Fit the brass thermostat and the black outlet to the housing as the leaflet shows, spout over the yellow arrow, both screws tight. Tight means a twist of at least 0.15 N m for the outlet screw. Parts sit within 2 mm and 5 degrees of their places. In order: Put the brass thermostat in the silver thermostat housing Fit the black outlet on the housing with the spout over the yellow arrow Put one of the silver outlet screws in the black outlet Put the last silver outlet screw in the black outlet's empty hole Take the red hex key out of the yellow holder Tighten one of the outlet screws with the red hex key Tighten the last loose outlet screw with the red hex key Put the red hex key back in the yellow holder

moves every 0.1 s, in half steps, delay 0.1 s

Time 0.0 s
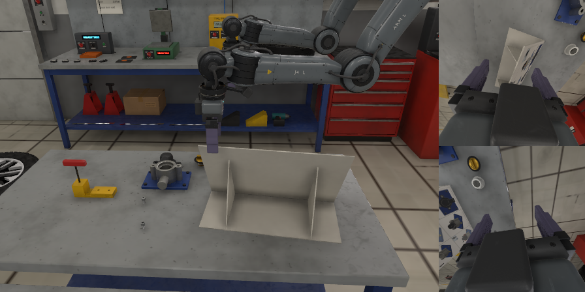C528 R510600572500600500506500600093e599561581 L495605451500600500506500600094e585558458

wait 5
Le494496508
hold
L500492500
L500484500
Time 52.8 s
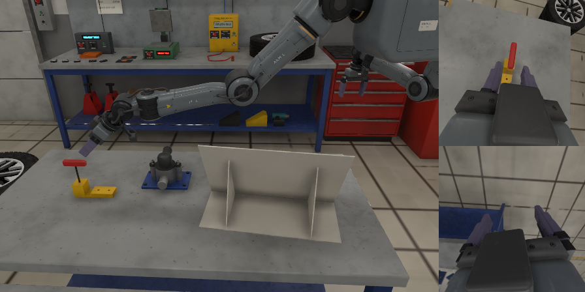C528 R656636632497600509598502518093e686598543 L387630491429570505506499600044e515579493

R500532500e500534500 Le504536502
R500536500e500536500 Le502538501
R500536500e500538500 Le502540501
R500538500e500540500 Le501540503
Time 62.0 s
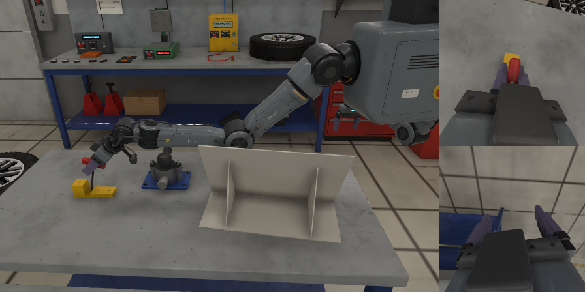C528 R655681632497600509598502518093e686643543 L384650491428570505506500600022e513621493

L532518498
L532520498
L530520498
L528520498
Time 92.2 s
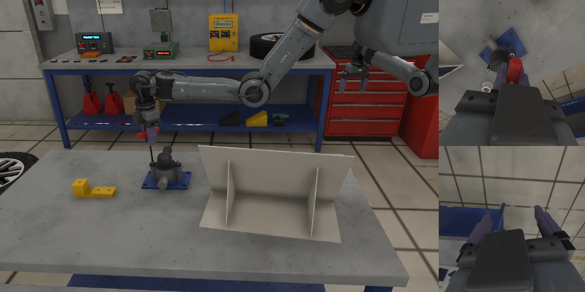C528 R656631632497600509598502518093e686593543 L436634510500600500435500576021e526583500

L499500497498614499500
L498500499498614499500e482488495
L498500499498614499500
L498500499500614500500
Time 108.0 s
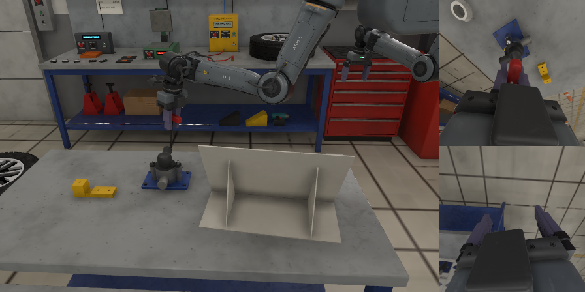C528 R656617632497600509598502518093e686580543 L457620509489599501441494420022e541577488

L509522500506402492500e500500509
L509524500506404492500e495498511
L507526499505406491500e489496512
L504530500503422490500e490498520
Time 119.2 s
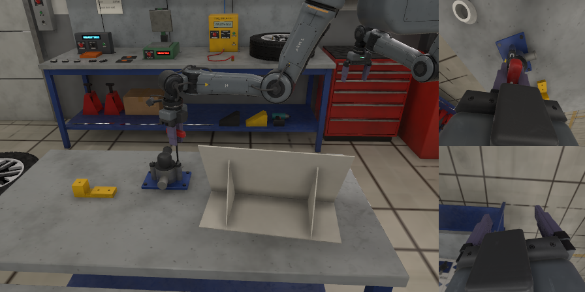C528 R656617632497600509598502518093e686580543 L460634509500600500437500422021e544579497

L502500501500614500500
L501500498500614500500
L501500498500614500500
L501500498500614500500
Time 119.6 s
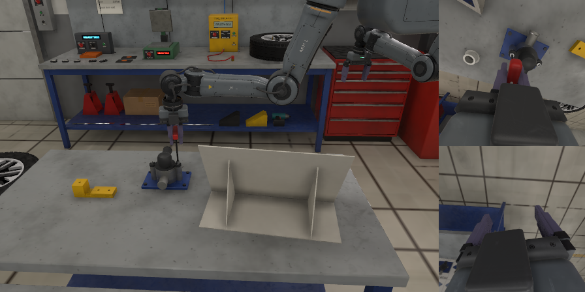C528 R656617632497600509598502518093e686580543 L460634509500600500400500499021e548580496

L500500500498614499500
L498500499498614499500
L499500497500614500500
L499500497500614500500
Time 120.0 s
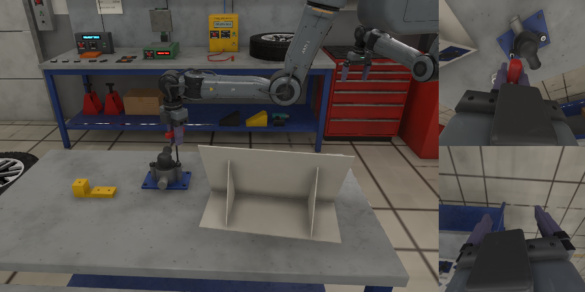C528 R656617632497600509598502518093e686580543 L460634509500600500427500569021e549581497

L498500499500614500500
L498500499498614499500
L498500499499614502500
L498500499499614502500e483494503
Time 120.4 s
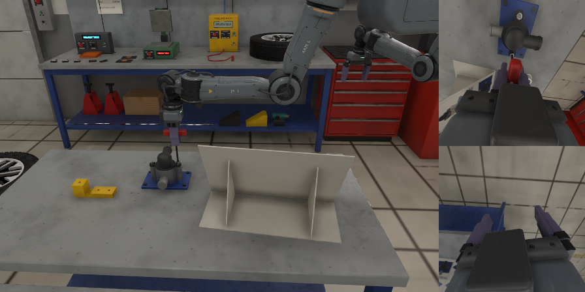C528 R656617632497600509598502518093e686580543 L460634509500600500518500598021e548580498

L498500499499614502500
L498500499499616502500
L499500502499616502500
L499500502499614502500
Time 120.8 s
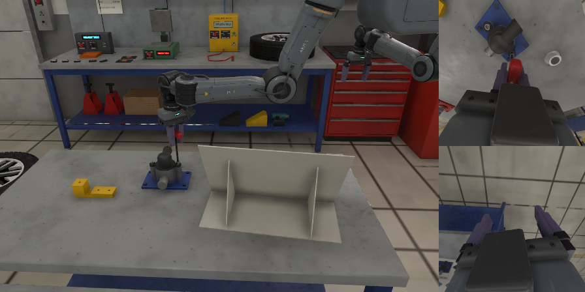C528 R656617632497600509598502518093e686580543 L460634509500600501582500558021e545579499

L497500501500614500500
L497500501500614500500
L499500502499614502500e488494496
L500500500499614502500e504502497
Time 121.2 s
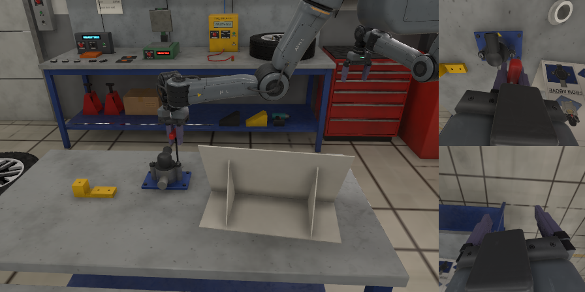C528 R656617632497600509598502518093e686580543 L459634509500600500593500463021e539576499

L500500500500614500500e504502500
L500500500500614500500e502500501
L500500500500614500500e500500500
L500500500500614500500e500500500
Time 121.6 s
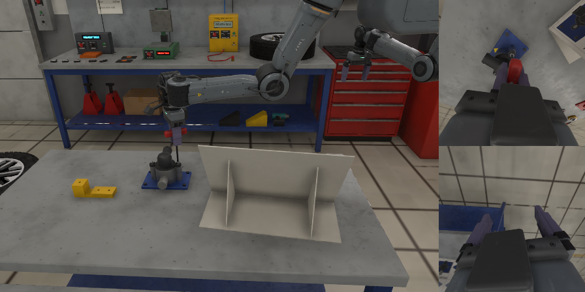C528 R656617632497600509598502518093e686580543 L460634509500600500532500405021e539577498

L500500500500614500500e500500500
L500500500500614500500e496498500
L500500500500606500500e491496500
L500500500500566500500
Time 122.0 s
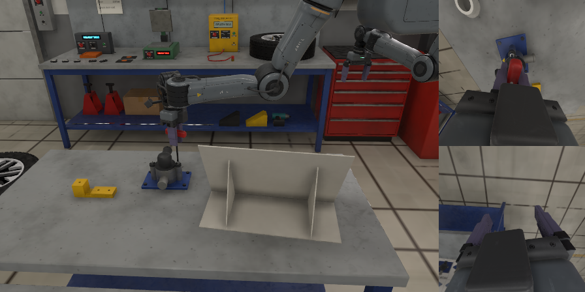C528 R656617632497600509598502518093e686580543 L460634509500600500448500415021e538576498

L500500500500522500500
L500500500500504500500
hold
hold
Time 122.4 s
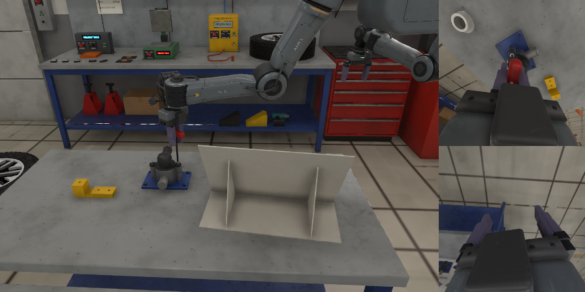C528 R656617632497600509598502518093e686580543 L460634509500600500432500426021e537576498

L500494500
L500488500500492500500e510502516
L500490500500452500500
L500496500500408500500
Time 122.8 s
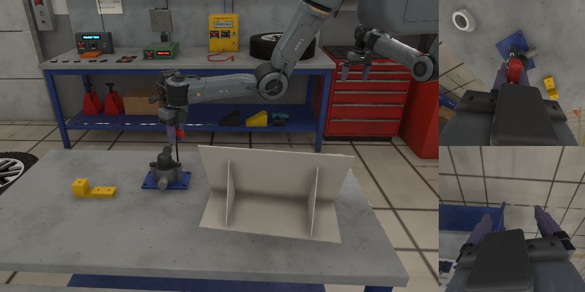C528 R656617632497600509598502518093e686580543 L459633509500600500438500422021e538576500

L500500500500388500500
L499500502500386500500
L500500500500386500500
L500498500499386502500
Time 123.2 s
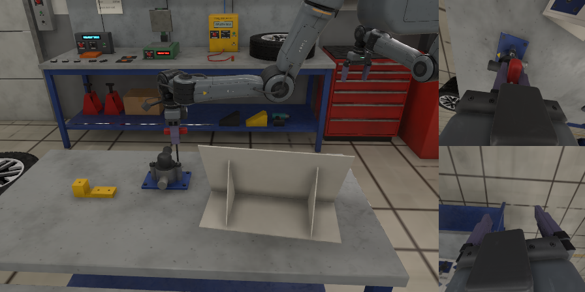C528 R656617632497600509598502518093e686580543 L459633509500600501517501401021e543578500

L500500500497386501500
L500500500500386500500
L499498502500386500500
L502500501500386500500
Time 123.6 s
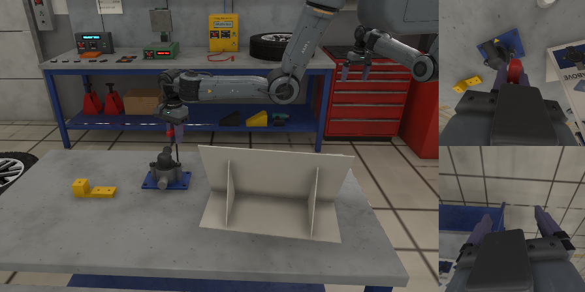C528 R656617632497600509598502518093e686580543 L459632509500600500581500442021e547580499

L500500500500388500500
L500500500500386500500
L498500499500386500500
L500500500500386500500
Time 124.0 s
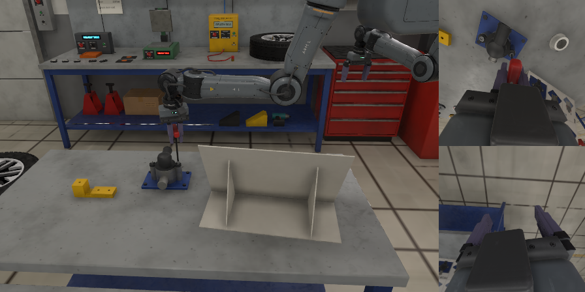C528 R656617632497600509598502518093e686580543 L460633509500600500593500536021e549581498

L500500500500386500500
L500498500500386500500
L500498500498386499500
L500500500498386499500
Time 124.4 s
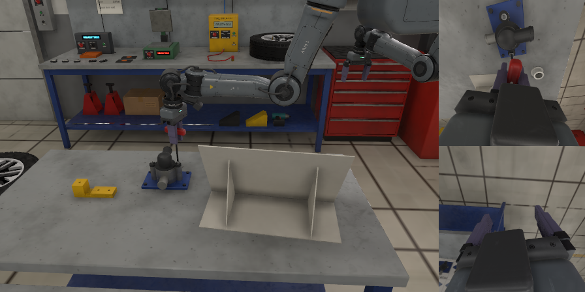C528 R656617632497600509598502518093e686580543 L460632509499600500532500595021e549581496

L500500500500386500500
L500500500500386500500
L500500500500386500500
L500500500500386500500
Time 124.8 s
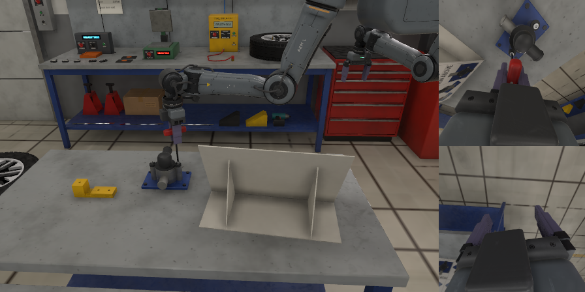C528 R656617632497600509598502518093e686580543 L460633509500600499447501585021e546580495

L500500500500386500500e470486505
L499500502500386500500
L497498501500386500500
L500498500500386500500e488496501
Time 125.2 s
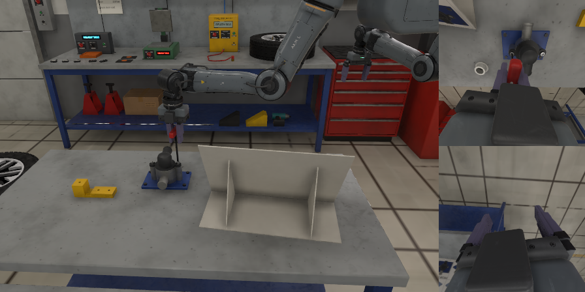C528 R656617632497600509598502518093e686579543 L460633509500600500401500513021e540577497

L500500500500386500500e501502498
L503502499500386500500e503502499
L500498500500386500500e500500500
L498498499500386500500e500500500
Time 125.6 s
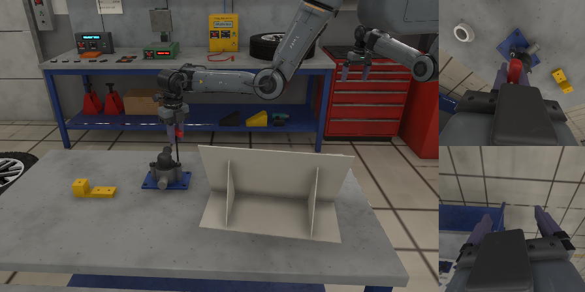C528 R656617632497600509598502518093e686580543 L460633509500600500427500432021e539577497

L500500500500386500500e500502500
L500500500500386500500e502502501
L500502500500384500500e498500504
L500502500500392500500
